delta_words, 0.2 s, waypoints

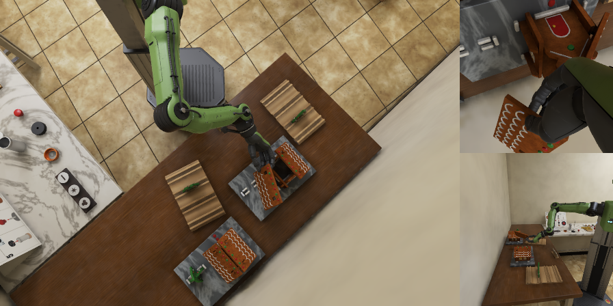R 116 1211 131, 11 -2 -99, 69 72 6, 2, tips 19 44 122, 22 62 123, 5 59 120, -12 73 122. Base. Camera 1397, 0 99 16, 100 0 0

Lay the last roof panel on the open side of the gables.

R right 16 down 2 away 29 ccw 7 tipleft 4 close 2t501519491i499490496m500492496 B500500500
